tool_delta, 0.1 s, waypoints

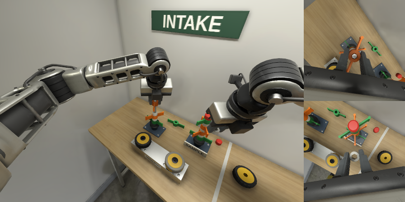R 200 295 248, -2 95 32, 100 0 7, 23. L 14 315 410, -1 94 34, 100 0 3, 27. Base. Camera 1342, 0 61 80, 100 0 0

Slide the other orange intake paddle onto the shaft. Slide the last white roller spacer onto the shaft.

R500501500500500500477 L486500539499500501490 B500500500
